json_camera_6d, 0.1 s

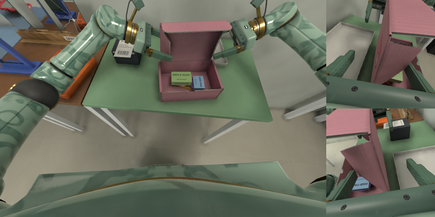R 193 -243 458, -92 22 34, -5 -90 44, 105. L 17 -233 450, 91 15 39, 4 90 -44, 105. Base. Camera 452, 0 -43 -90
{"right": {"position": [0.193, -0.243, 0.458], "rotation": [-0.399, -0.383, -0.833, -0.051, -0.898, 0.437], "gripper": 0.105}, "left": {"position": [0.017, -0.233, 0.450], "rotation": [0.412, -0.416, -0.811, 0.043, 0.898, -0.438], "gripper": 0.105}, "base": [0.000, 0.000, 0.000]}

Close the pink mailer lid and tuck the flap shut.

{"right": {"position": [0.193, -0.243, 0.458], "rotation": [-0.399, -0.383, -0.833, -0.048, -0.899, 0.436], "gripper": 0.105}, "left": {"position": [0.017, -0.233, 0.451], "rotation": [0.412, -0.415, -0.811, 0.043, 0.898, -0.438], "gripper": 0.105}, "base": [0.000, 0.000, 0.000]}
